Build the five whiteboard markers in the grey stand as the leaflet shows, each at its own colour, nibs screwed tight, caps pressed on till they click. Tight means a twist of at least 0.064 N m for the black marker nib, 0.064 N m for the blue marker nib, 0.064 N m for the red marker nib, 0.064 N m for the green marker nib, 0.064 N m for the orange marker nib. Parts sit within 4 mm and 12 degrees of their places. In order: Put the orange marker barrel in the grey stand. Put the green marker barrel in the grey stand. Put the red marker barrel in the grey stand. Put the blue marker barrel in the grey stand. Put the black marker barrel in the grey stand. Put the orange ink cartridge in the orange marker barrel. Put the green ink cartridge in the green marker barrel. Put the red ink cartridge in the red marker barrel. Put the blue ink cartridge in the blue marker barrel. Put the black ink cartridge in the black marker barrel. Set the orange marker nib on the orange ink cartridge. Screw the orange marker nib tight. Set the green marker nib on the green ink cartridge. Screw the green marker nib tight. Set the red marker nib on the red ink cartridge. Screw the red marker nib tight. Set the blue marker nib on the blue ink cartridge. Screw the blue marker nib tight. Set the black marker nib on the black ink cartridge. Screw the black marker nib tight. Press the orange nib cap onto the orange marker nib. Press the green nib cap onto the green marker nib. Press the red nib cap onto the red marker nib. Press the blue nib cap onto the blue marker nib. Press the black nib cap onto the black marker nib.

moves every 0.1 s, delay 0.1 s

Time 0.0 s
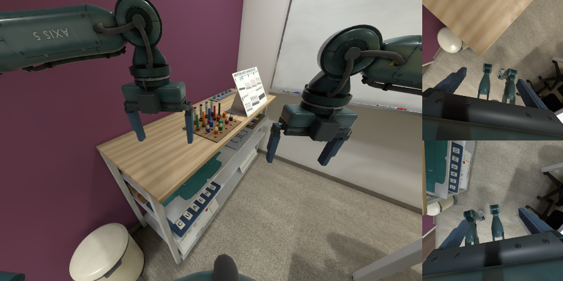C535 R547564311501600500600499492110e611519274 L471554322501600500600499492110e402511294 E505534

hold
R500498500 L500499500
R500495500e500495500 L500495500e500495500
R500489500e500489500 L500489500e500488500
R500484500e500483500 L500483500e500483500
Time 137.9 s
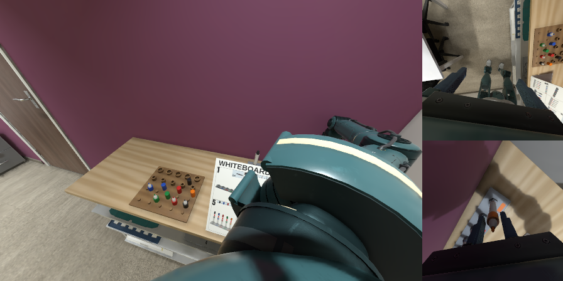C536 R629631377500600500560500420034e597560311 L404555257501600500561499579110e390511184 E448536

R500500499501447500500
R500500500500446500500
R500500500500446499500
R500500500501447499500
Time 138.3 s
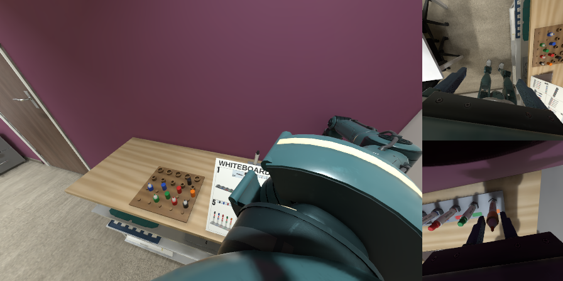C536 R629631377500600500597500478034e597560310 L404555257501600500561499579110e390511184 E448536

R500500500500447500500
R500500500500446500500
R500500500500446500500
R500500500501447499500
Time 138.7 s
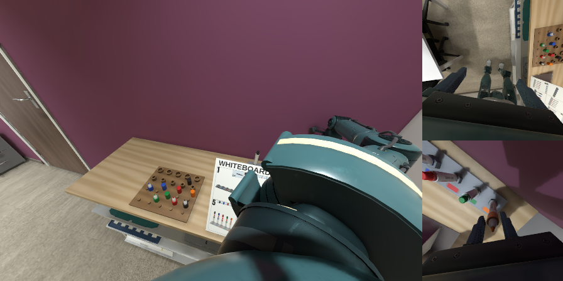C536 R629631377500600500578500563034e597560310 L404555257501600500561499579110e390511184 E448536

R500500500501446500500
R500500500500446500500
R500500501500447499500
R500500500501447499500
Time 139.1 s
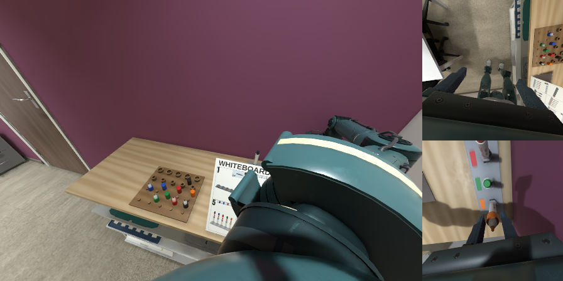C536 R629631377500600500519500598034e597561310 L404555257501600500561499579110e390511184 E448536

R500500499500458500500
R500500500500479500500
R500500501
hold
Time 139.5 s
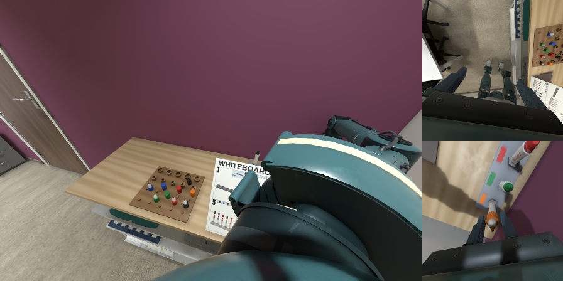C536 R629631377500600500461500592034e597561310 L404555257501600500561499579110e390511184 E448536

R500500500500501500486
R500500500
hold
hold
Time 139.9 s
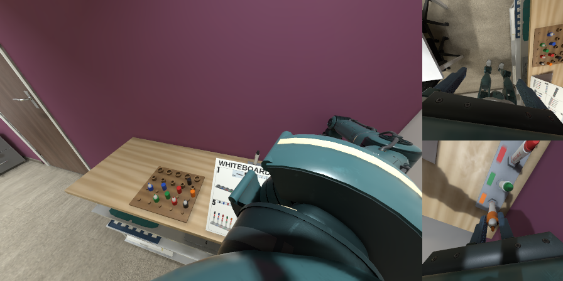C536 R629631377500600500462500592024e598561310 L404555257501600500561499579110e390511184 E448536

R500500500500512500500
R500500500500533500500
R500500500500548500500
R500500500500553501500e500497500
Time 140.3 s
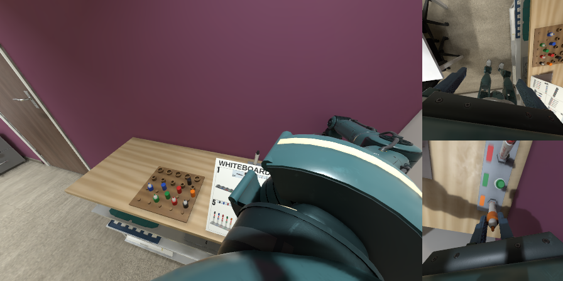C536 R629631377500600500493500600024e598561310 L404555257501600500561499579110e390511184 E448536

R500500500500554501500
R500500500499554501500
R499500500499553501500
R499500500499553500500
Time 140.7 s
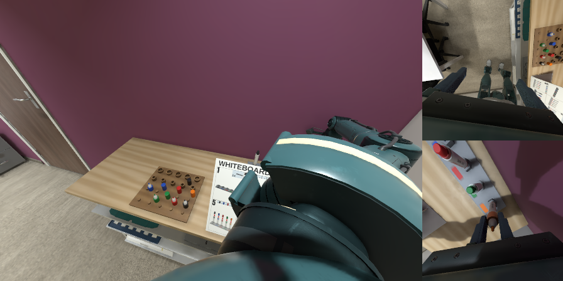C536 R629631377500600500567500574024e598560310 L404555257501600500561499579110e390511184 E448536

R500500499499554500500
R500500499500554501500
R500500499500554501500
R499500500500554501500
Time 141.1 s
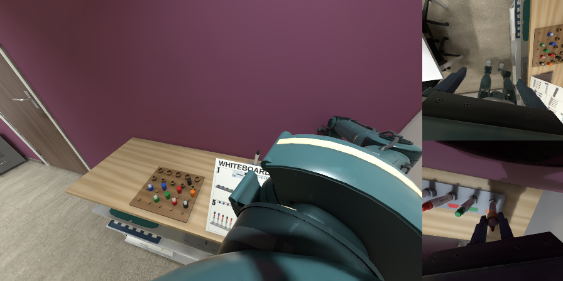C536 R629631377501600500600499503024e598560310 L404555257501600500561499579110e390511184 E448536

R499500500499553501500
R499500500499553501500
R499500500500554501500
R499500500500554501500
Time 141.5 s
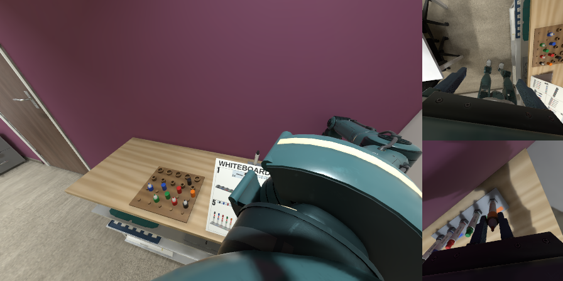C536 R629632377501600500571499430024e597560310 L404555257501600500561499579110e390511184 E448536

R500501500500553501500
R500501500500553501500
R500501500500554500500
R499501500500554500500e501498499
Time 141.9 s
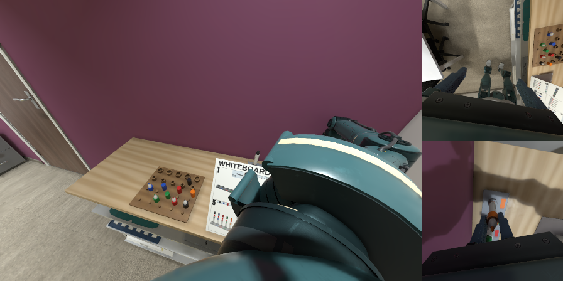C536 R629632377500600500509500400024e597561310 L404555257501600500561499579110e390511184 E448536

R500501500500542501500
R500501500500520501500
hold
hold
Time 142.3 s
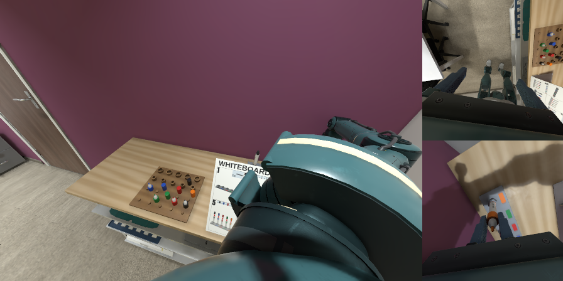C536 R629632377500600500453500412024e597561310 L404555257501600500561499579110e390511184 E448536

hold
R499500500500500500510
hold
hold
hold
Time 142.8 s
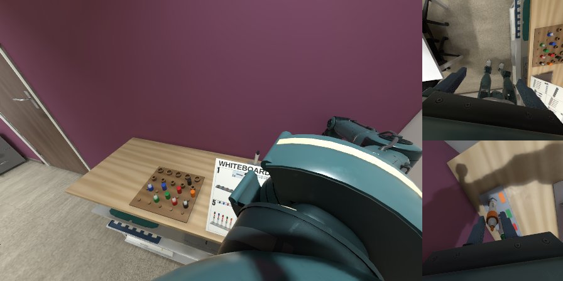C536 R629632377500600500453500412034e598560310 L404555257501600500561499579110e390511184 E448536

R500500500500488500500
R500500500500466500500
R500500500500451500500
R500500500500447500500
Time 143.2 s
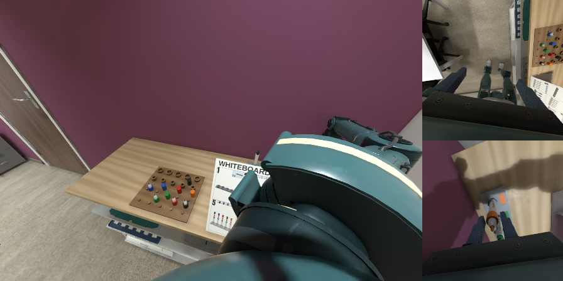C536 R629632377500600500474500403034e598560310 L404555257501600500561499579110e390511184 E448536

R500500500500447500500
R500500500501447500500
R500500501501446500500
R501500500500446499500
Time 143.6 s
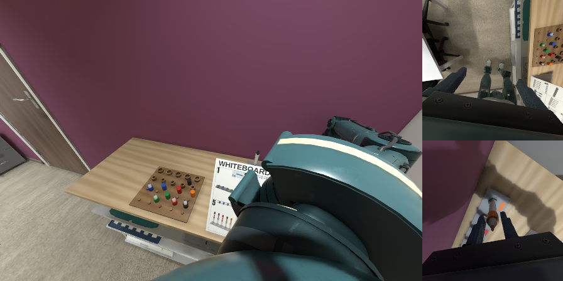C536 R629632377500600500542500409034e598561310 L404555257501600500561499579110e390511184 E448536

R500500500500446499500
R500500500500447500500
R500500500500447500500
R500500500501446500500
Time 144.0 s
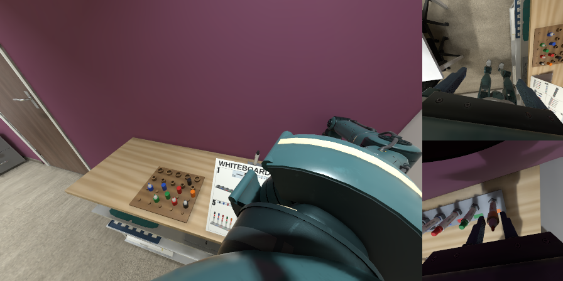C536 R629632377500600500597500477034e597561310 L404555257501600500561499579110e390511184 E448536

R500500500501446500500
R500500500500447499500
R500500500500447499500
R500500500500446500500
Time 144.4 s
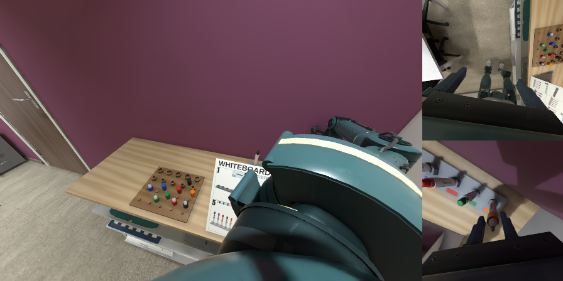C536 R629632377500600500584500554034e597561310 L404555257501600500561499579110e390511184 E448536

R500500500500446500500
R500500500501446500500
R500500500501447500500
R500500500501447499500
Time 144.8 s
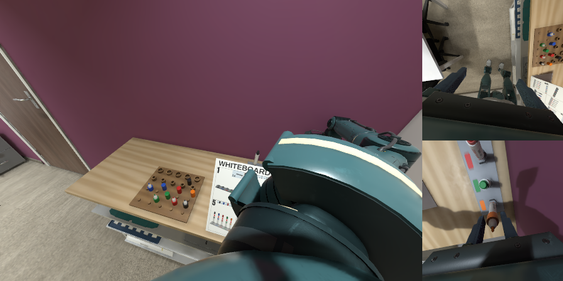C536 R629632377500600500528500596034e597561310 L404555257501600500561499579110e390511184 E448536

R500500500500458499500
R501500500500480500500
R500500501500495500500
hold
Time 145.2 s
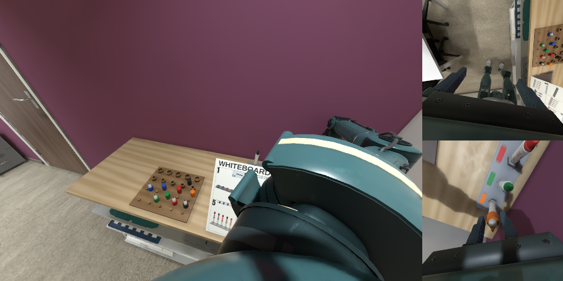C536 R629632377500600500462500593034e597561310 L404555257501600500561499579110e390511184 E448536

R500500500500500500486
hold
hold
hold
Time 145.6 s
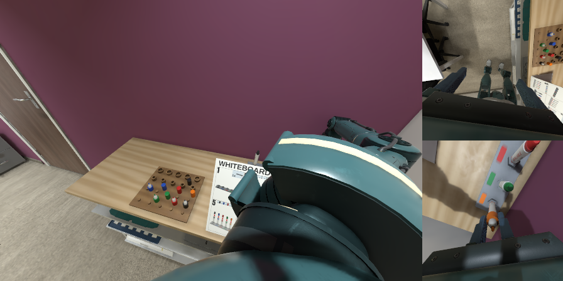C536 R629632377500600500461500592025e597561310 L404555257501600500561499579110e390511184 E448536

R500500500500512500500
R500500500500534500495
R500500500500549500500
R500500500500553501500
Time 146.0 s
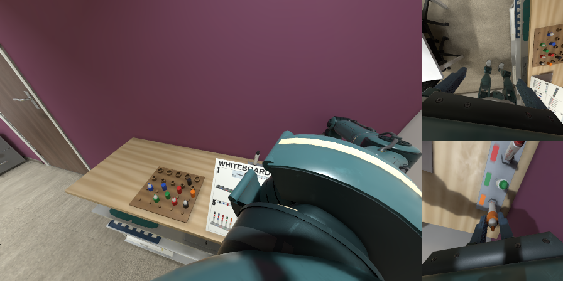C536 R629632377500600500475500597024e597561310 L404555257501600500561499579110e390511184 E448536

R500500500499553501500e499497502
R500500500499553501500
R499500500499554500500
R499500500500554500500
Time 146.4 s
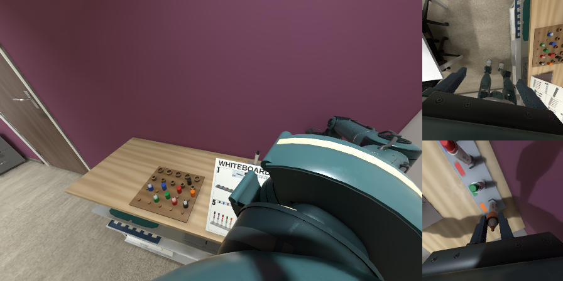C536 R629631377500600500559500581024e597560311 L404555257501600500561499579110e390511184 E448536

R500500499500553501500
R500500499500553501500
R499500500499554501500
R499501500499554501500
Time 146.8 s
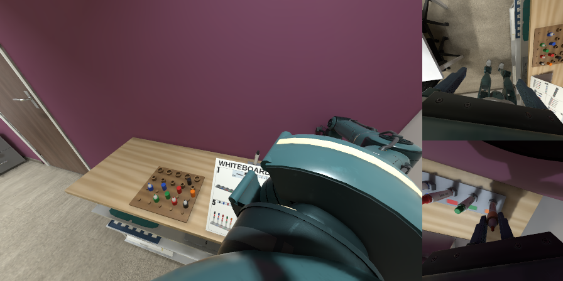C536 R629632377501600500599499513024e598560310 L404555257501600500561499579110e390511184 E448536

R499501500500554501500
R499500500500554501500
R499501500500553501500
R499501500500553501500
